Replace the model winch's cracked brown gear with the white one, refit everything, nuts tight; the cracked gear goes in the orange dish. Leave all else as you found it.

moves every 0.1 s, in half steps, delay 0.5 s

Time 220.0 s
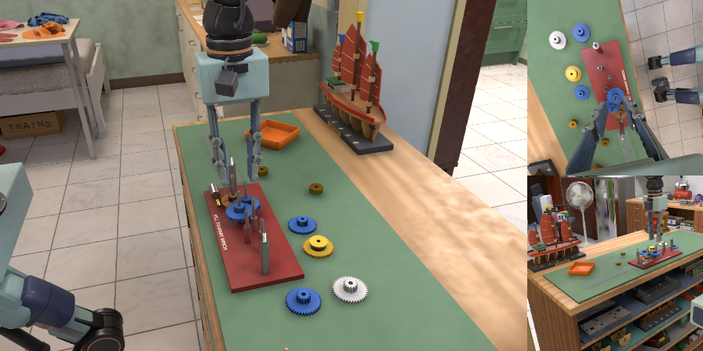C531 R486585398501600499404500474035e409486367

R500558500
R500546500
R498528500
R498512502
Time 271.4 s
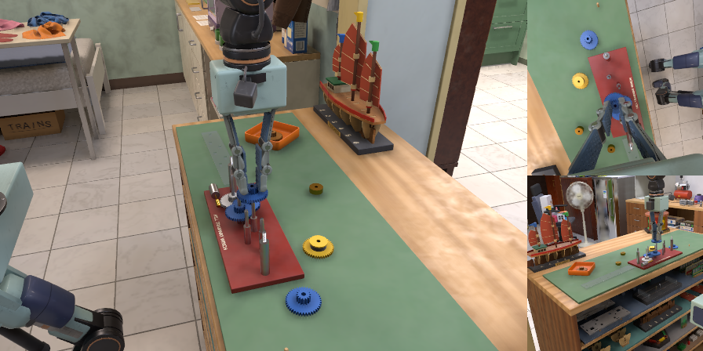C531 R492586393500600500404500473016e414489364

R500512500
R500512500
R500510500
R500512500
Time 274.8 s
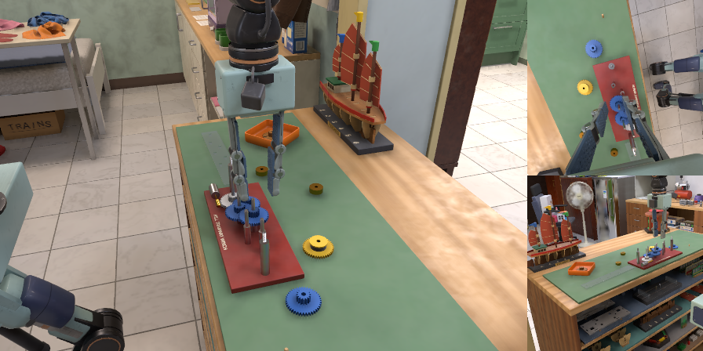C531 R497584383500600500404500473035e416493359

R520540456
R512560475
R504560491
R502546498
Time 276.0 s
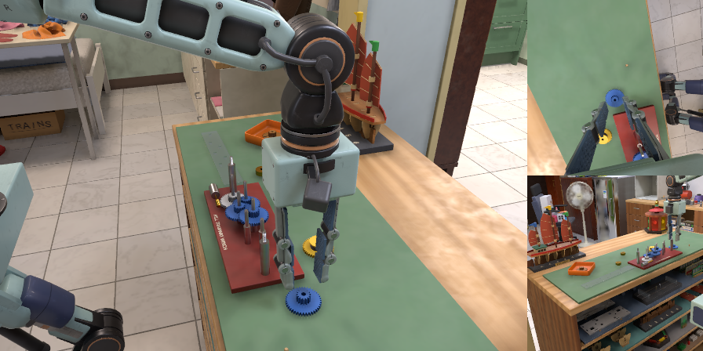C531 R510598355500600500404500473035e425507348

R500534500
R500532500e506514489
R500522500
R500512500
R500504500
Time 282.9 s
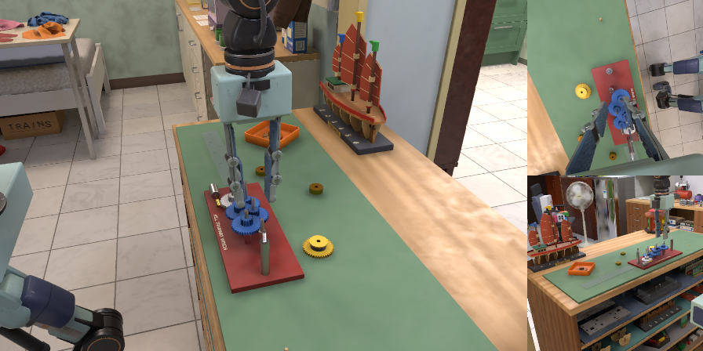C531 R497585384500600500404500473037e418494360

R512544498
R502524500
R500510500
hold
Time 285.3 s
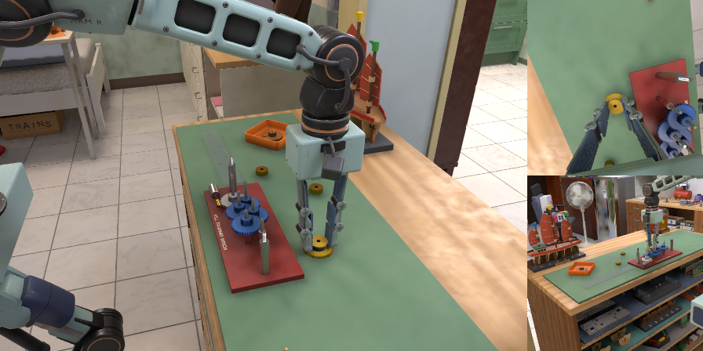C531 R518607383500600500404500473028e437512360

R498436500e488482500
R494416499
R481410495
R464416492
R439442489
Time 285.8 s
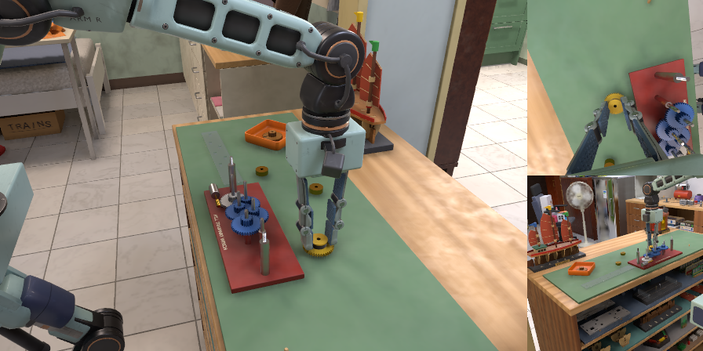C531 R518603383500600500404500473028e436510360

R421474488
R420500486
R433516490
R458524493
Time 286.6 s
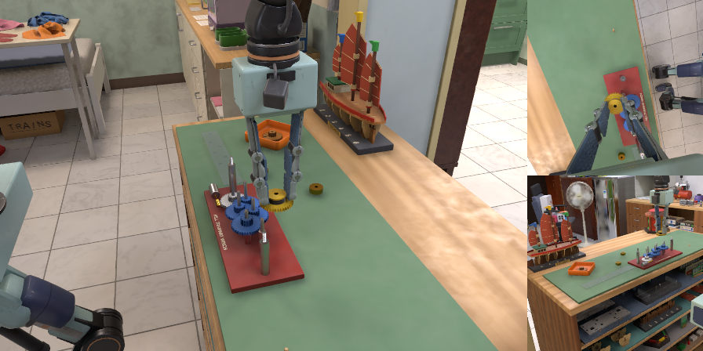C531 R498584379501600499404501473028e415492359

hold
R502500500
R502504500
R502508500
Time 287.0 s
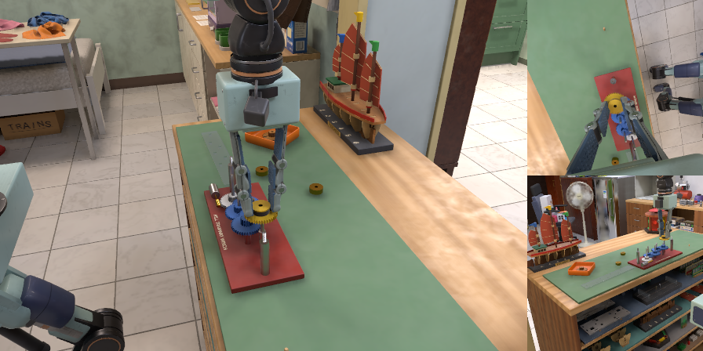C531 R496587379500600500404500473028e414492358

R502510500
R500510500
R500512500
R500510500
R500510500
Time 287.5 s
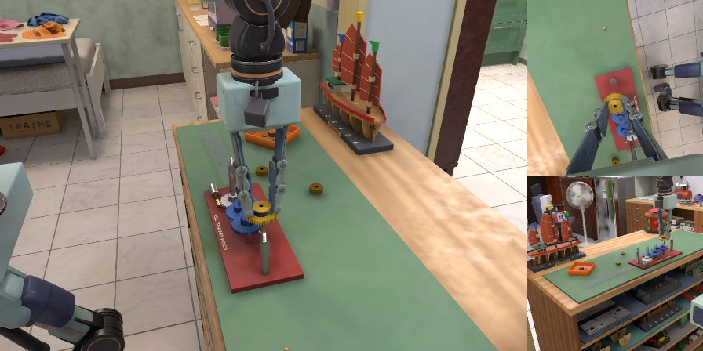C531 R496587379500600500404500473028e414493358

R500510500
R500512500
R500510500
R500510500
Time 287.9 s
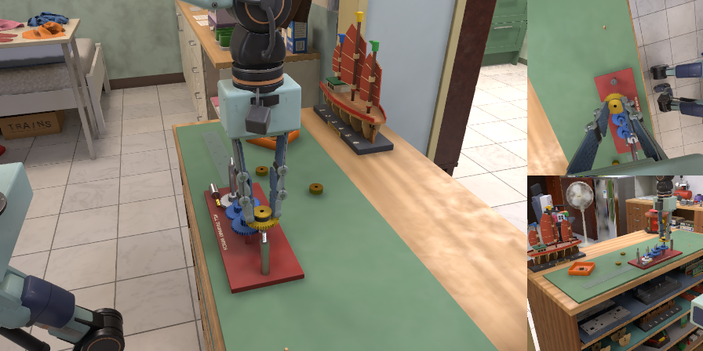C531 R496590379500600500404500473028e415493358

R500510500
R500510500
R500508500
R500506500
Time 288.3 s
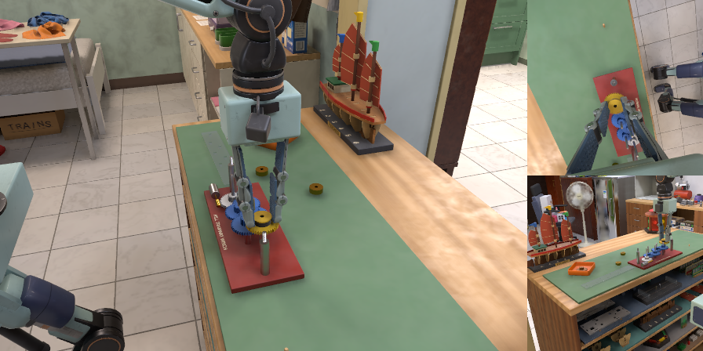C531 R496592379500600500404500473028e416494357

hold
hold
R500500500500500500516
hold
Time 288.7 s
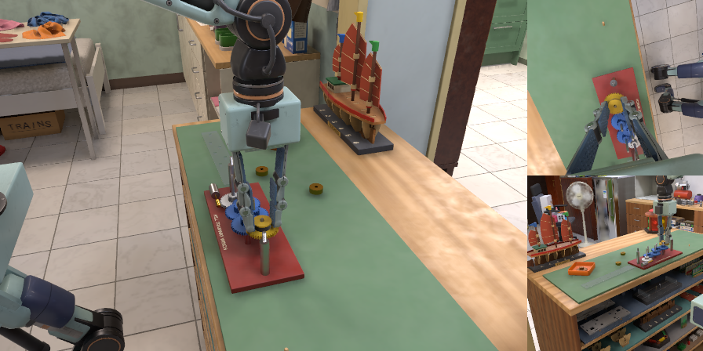C531 R496594379500600500404500473028e416494357

hold
hold
hold
hold
R500496500
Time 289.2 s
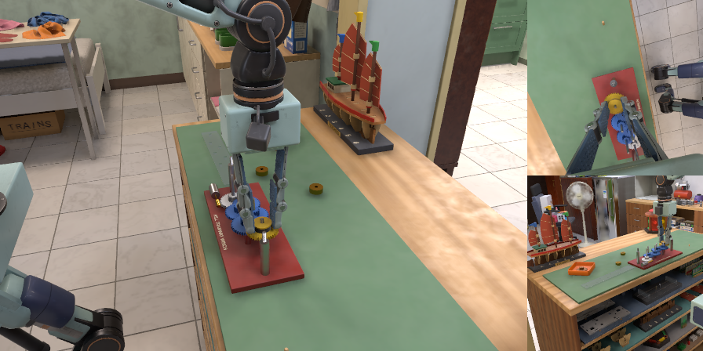C531 R496594379500600500404500473030e416494357

R500480500
R499462504
R492452532
R481458564500500500503
R474474590500498500500
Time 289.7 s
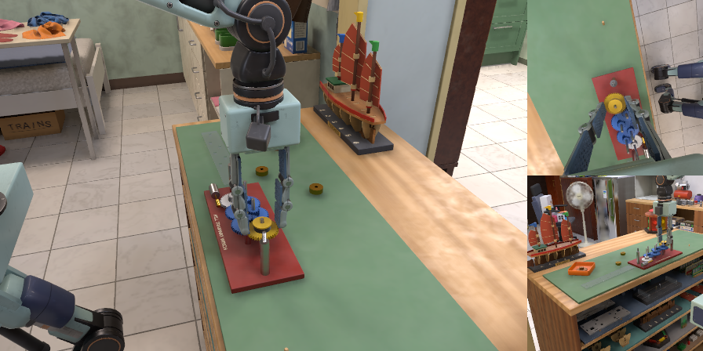C531 R496594379500600500404500473044e416494357

R470488601500498502504
R469498607e504490534
R469500609500498500500e506492533
R469500607
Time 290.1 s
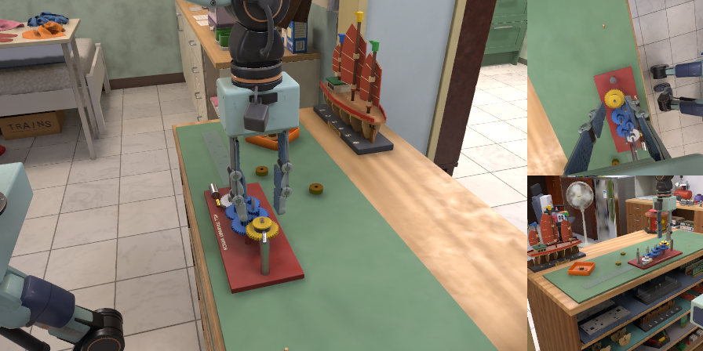C531 R495586384501600500404501473044e413490361

R469500609502498500503
R469500609
R469500607
R469500607
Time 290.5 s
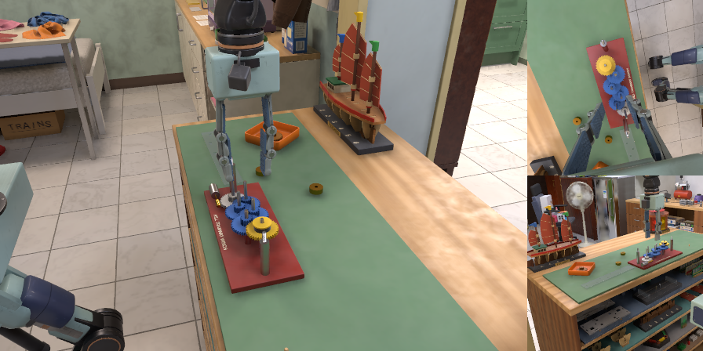C531 R488584406500600499404500472049e413487370

R469502609500498500503
R469508609e532516543
R470518603e534522543
R476540582e534524541
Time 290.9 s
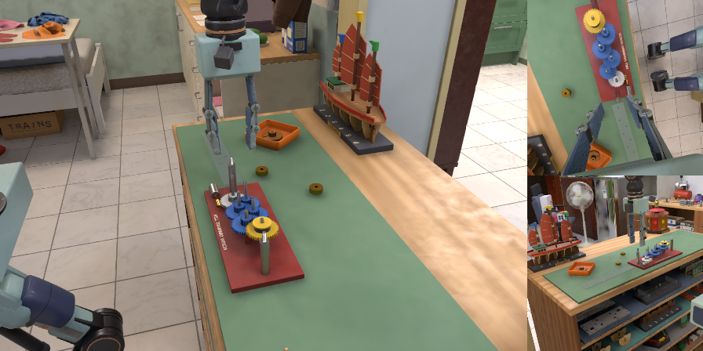C531 R481584429500600499404500471052e416487379

R483558560502498500500
R492554532
R498538511
R500520500
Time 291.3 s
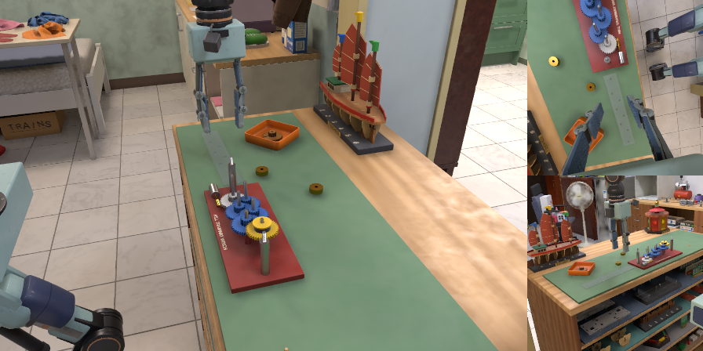C531 R474585453500600499404500470055e422490389

hold
hold
hold
R500514500
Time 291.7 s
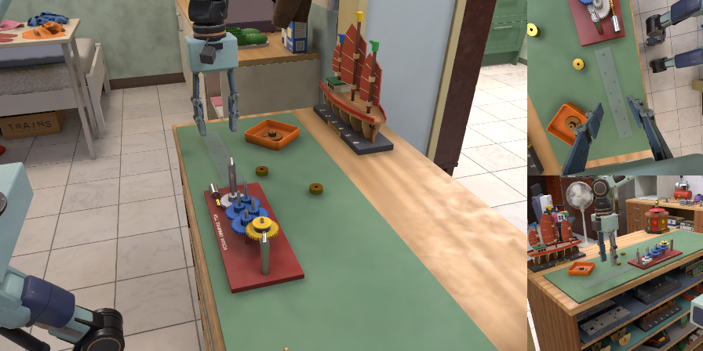C531 R471596464500600499405500470055e428494395

R500530500
R500542500
R498544500
R498536500
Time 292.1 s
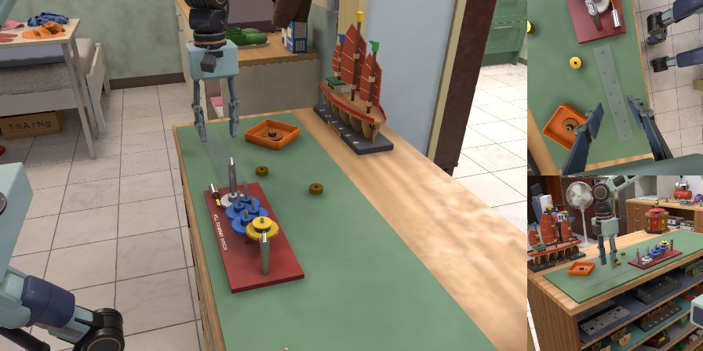C531 R471597463500600500405500470055e428494394

R500520500
R500510498
R500502500
hold
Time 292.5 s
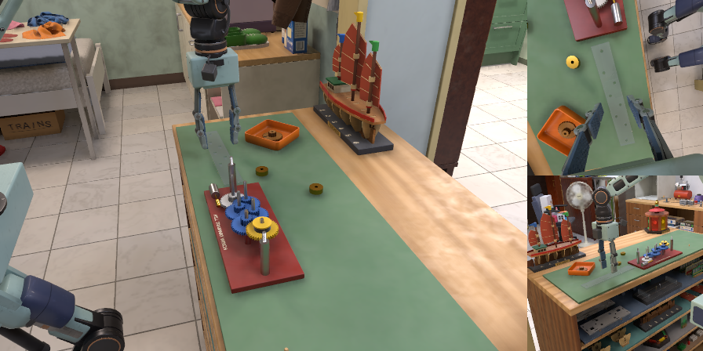C531 R471604463500600500405500470055e431497396

R500500500500500500475
R500500500
hold
hold
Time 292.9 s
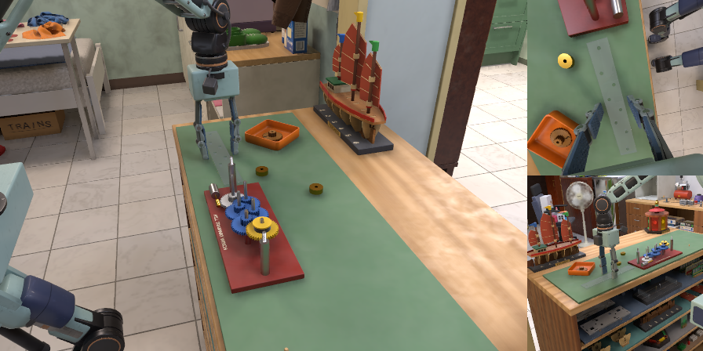C531 R471608463500600500405500470055e432498396

hold
hold
hold
hold
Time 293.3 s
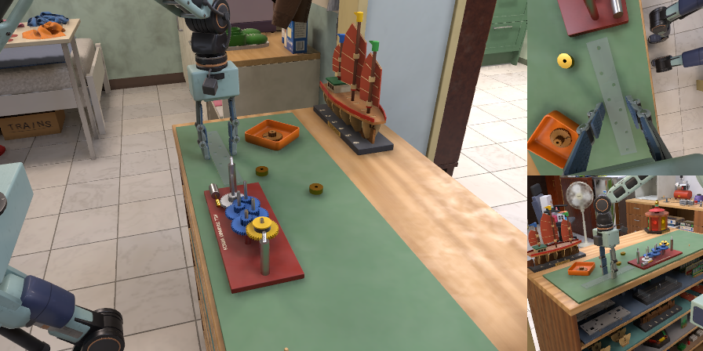C531 R471608463500600500405500470037e432498396

R502502500500500500526
hold
hold
hold
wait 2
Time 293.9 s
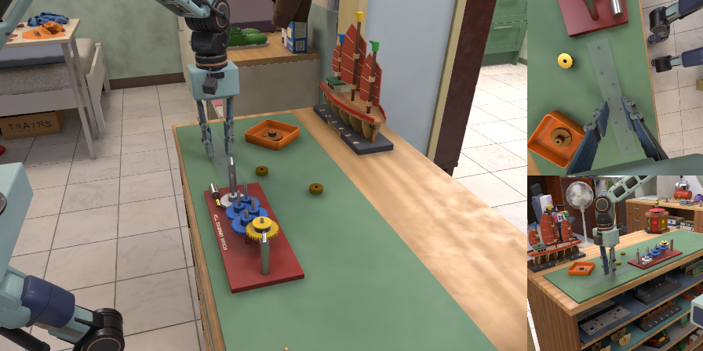C531 R471608463500600500405500470032e432498396

R500494500
R500482500
R500468500
R500454500
R500456500
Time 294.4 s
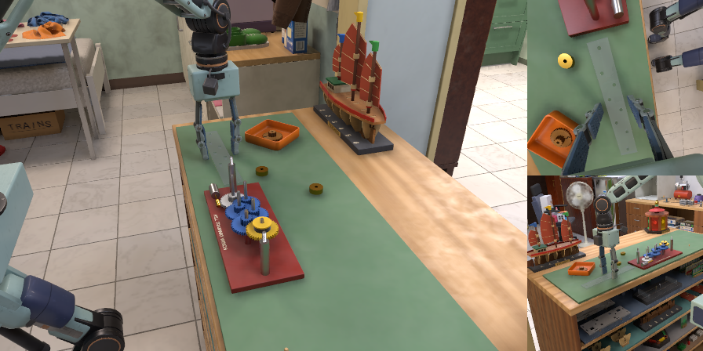C531 R471608463500600500405500470056e432498396

R498468500
R500484500
hold
hold
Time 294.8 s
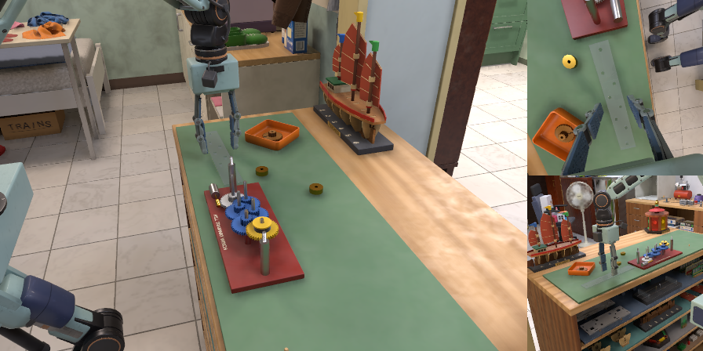C531 R471602463501600500405500470056e429495395

hold
R500514500
R500530500
R500544500
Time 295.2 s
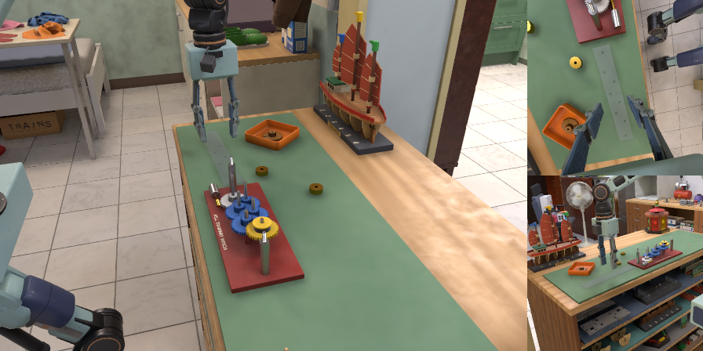C531 R471597463500600500405500470056e427494395

R500546500
R498536500
R500520500
R500508500
hold
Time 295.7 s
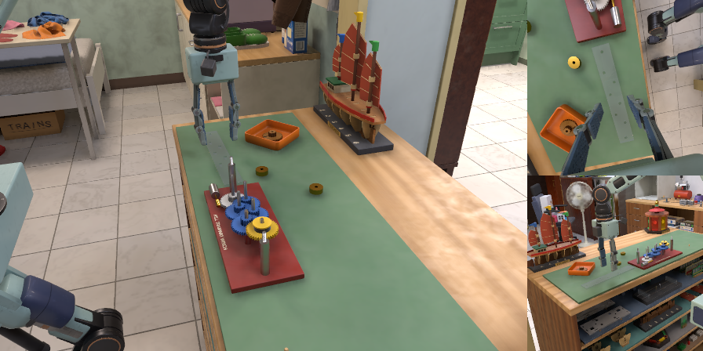C531 R471601463500600500405500470056e429496396

hold
R500500500500500500474
hold
hold
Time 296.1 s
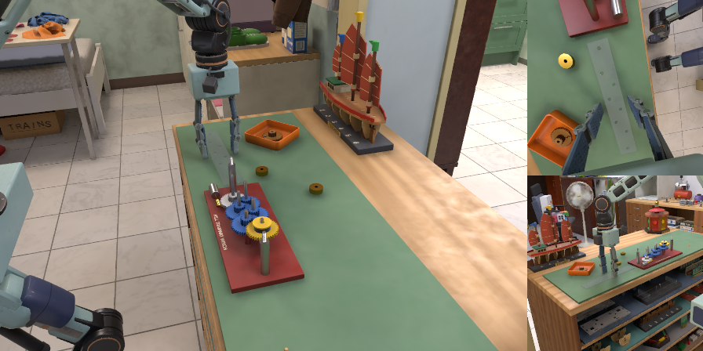C531 R471608463500600500405500470056e431497396

hold
hold
hold
hold
hold
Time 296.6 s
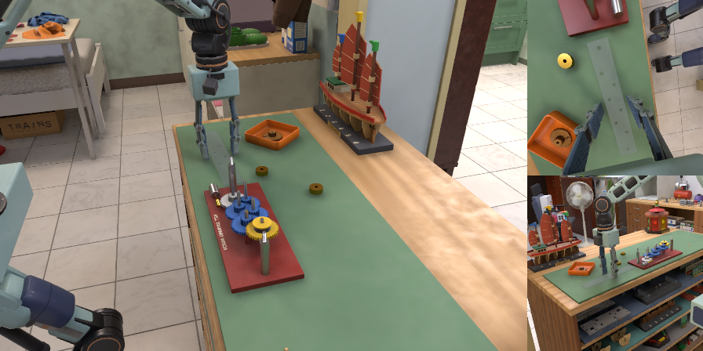C531 R471608463500600500405500470045e431497396

R500502500500500500527
hold
hold
hold
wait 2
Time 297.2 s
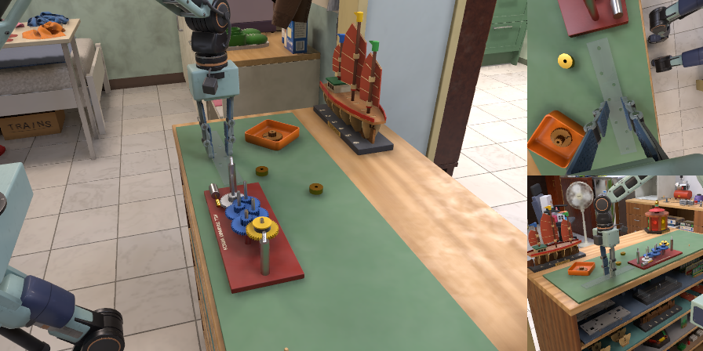C531 R471608463500600500405500470030e431497396

R500494500
R500482500e499498492
R500468500
R502456500
